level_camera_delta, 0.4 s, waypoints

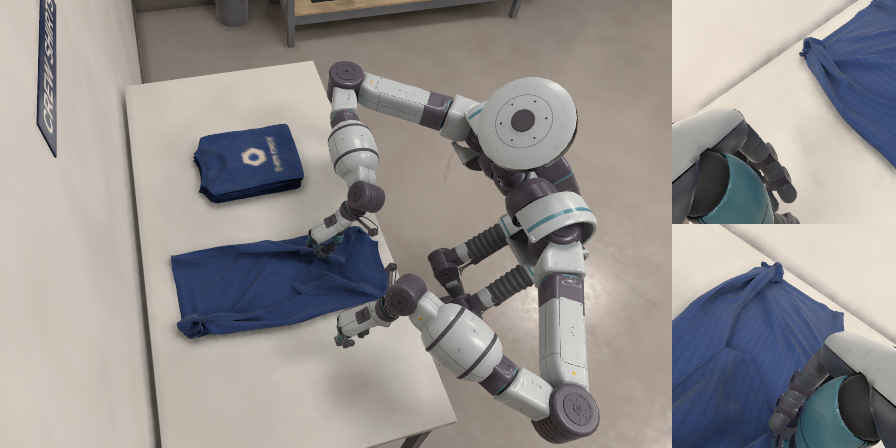R 52 1441 905, 0 100 1, -97 1 -23, 0, tips 21 52 152, 31 68 154, 6 66 153. L 135 1380 599, 7 100 2, 96 -7 28, 12, tips 21 -42 153, 30 -74 154, 6 -74 154. Base. Camera 1509, 5 82 57, 100 -6 0

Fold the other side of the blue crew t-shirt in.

R501499493500499500500t502516494i499488495m501496498 L500500500500500500501t500500500i500500500m500499501 B500500500
